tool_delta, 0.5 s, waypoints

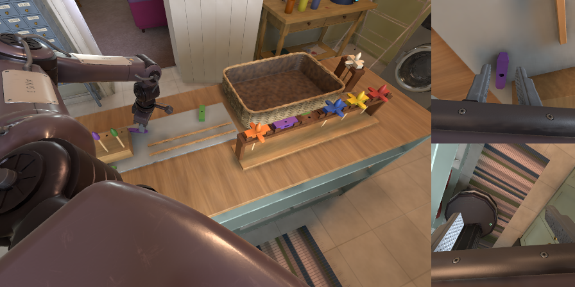R 555 366 61, 0 100 0, 80 0 -59, 110. L -306 610 526, -35 94 4, -14 -1 -99, 33. Base. Head 36 54. Camera 1541, 0 81 58, 100 0 0

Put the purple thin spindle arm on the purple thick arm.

R500500500500500500500 L501499528500500500500 B500500500
